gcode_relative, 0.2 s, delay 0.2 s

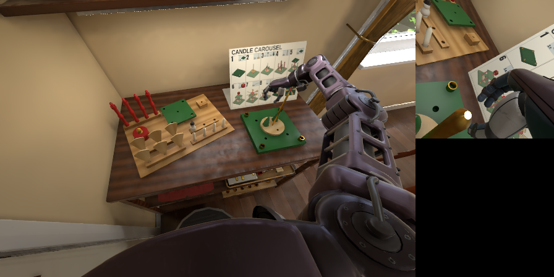R 563 -422 144, -6 3 -100, 76 64 -2, 31, tips 12 18 105, 20 61 106, 6 62 105, -9 34 55, -18 33 50. Base. Camera 120 -19 604, 53 -12 -84, -22 -98 0

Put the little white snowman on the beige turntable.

G91 G1 X15.4 Y51.0 Z-0.3 A-0.4 B0.3 C-2.3 S31.3
